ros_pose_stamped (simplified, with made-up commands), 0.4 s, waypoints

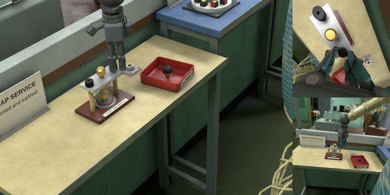R 694 47 136, 1 1 -100, 49 -87 0, 30. Base. Camera 11 1174 918, 38 -72 -58, -90 -43 -6
pose: {position: {x: 0.6941, y: 0.0472, z: 0.1362}, orientation: {x: -0.968, y: -0.251, z: -0.004, w: 0.004}}
gripper: {position: 0.0300}
base: {forward: 0.0000, left: 0.0000, turn_left: 0.000}

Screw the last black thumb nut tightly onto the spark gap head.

pose: {position: {x: 0.7036, y: 0.0402, z: 0.1357}, orientation: {x: -0.783, y: -0.622, z: -0.005, w: 0.001}}
base: {forward: 0.0002, left: 0.0000, turn_left: 0.000}
